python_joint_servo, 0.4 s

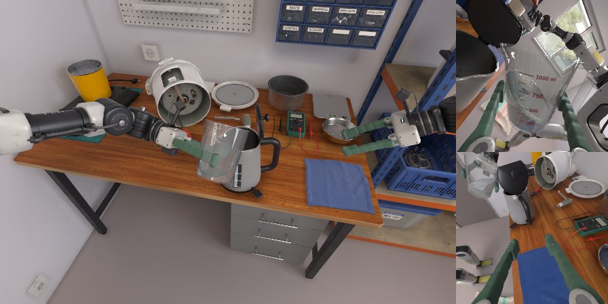R joints 115 28 -128 45 -2 61 -106, 771 -230 972, 9 79 -61, 99 -12 0, 60. L joints 98 39 -97 68 -20 66 -89, 614 129 992, -18 -97 -17, -75 2 66, 115. Torso joints 463. Camera 195 16 1457, 68 14 -72, 20 -98 0
right.servo_j([2.015, 0.494, -2.236, 0.780, -0.033, 1.073, -1.850])
right.gripper.move(0.060)
left.servo_j([1.716, 0.679, -1.688, 1.185, -0.346, 1.145, -1.562])
left.gripper.move(0.115)
torso.move(0.463)

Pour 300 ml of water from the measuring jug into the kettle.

right.servo_j([2.015, 0.495, -2.236, 0.783, -0.033, 1.071, -1.851])
left.servo_j([1.718, 0.679, -1.686, 1.189, -0.349, 1.141, -1.555])
left.gripper.move(0.105)
